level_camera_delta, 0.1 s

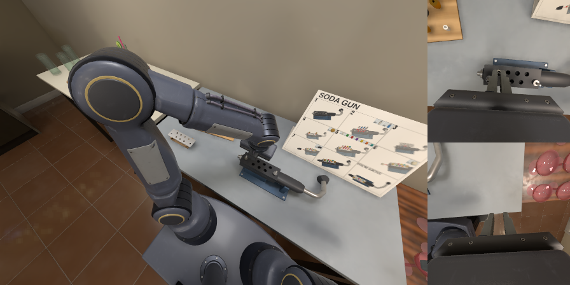R 512 437 -49, 0 100 0, 84 0 -54, 20. L 164 494 296, 16 95 25, 84 0 -54, 6. Base. Head 33 54. Camera 619, 0 81 58, 100 0 0

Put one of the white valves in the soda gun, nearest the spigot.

R500500500 L500510500500500500495 B500500500
